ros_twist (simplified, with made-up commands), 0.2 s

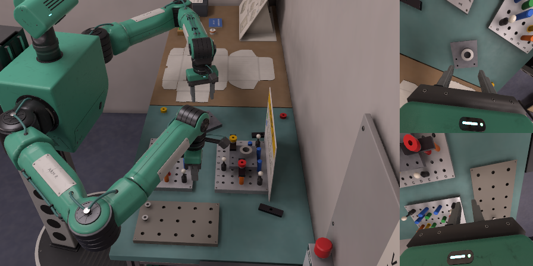R 546 -136 987, 0 0 -100, 18 -98 0, 25. L 475 249 986, -1 0 -100, -88 -47 1, 60. Camera 790 -939 1886, -20 72 -66, 97 24 -3

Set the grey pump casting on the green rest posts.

right_twist: {linear: {x: 0.212, y: -0.196, z: 0.008}, angular: {x: 0.00, y: 0.00, z: 0.00}}
right_gripper: {position: 0.025}
left_twist: {linear: {x: 0.004, y: -0.041, z: -0.135}, angular: {x: 0.01, y: 0.01, z: -1.48}}
left_gripper: {position: 0.060}
